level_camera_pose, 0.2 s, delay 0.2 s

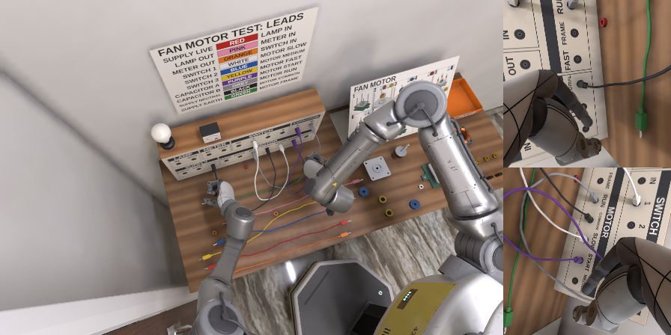R 238 1042 390, 46 61 64, -87 16 47, 9, tips 16 33 134, 16 69 136, 7 47 80, -11 44 71. L -165 1092 279, -77 63 10, -21 -10 -97, 9, tips 16 -33 134, 17 -68 136, 7 -47 80, -11 -43 71. Base. Camera 1187, -1 94 33, 100 1 0
R560760347546561564413516547009t500500500i500500500m500500500r500500500 L459773320423563510479490403009t500500500i500500500m500500500r500500500 B500500500

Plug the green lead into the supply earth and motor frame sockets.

R571769353560562551431509571009m500499501r500500499 L458778320423564497500495400008t500499499m500500499
